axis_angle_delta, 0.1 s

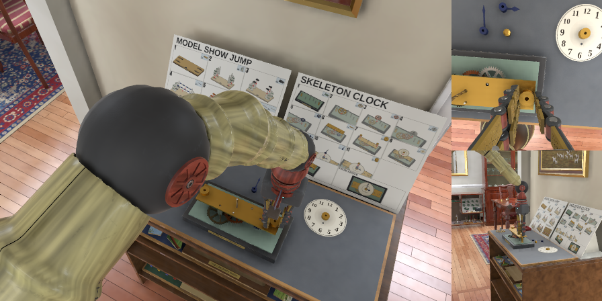R 643 -160 110, 1 0 -100, 10 -100 0, 23. Base. Camera 200 -225 895, 58 27 -77, 44 -90 1

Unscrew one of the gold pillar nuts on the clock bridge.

position: 0.0 0.0 0.0; rotation: -0.02 -0.01 1.00 30.0; gripper: 1.8
base: 0.0 0.0 0.0
